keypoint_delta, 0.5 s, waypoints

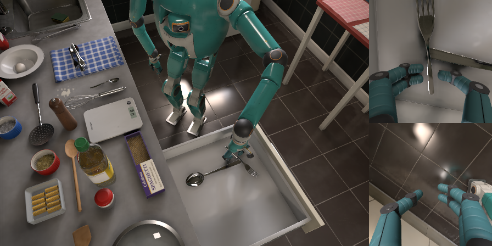R -231 1505 1457, -2 97 22, 86 13 -49, 30, tips 0 -24 146, 12 22 147, -12 22 147. L 221 1062 508, 1 100 0, -83 1 -55, 25, tips 0 21 130, 12 -20 131, -12 -20 131. Base. Camera 1832, 0 84 54, 100 0 0

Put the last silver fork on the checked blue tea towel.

R500500500496499502504501498t500500500i500500500m500500500 L500503500503501502496501498t500500500i500499500m500499500
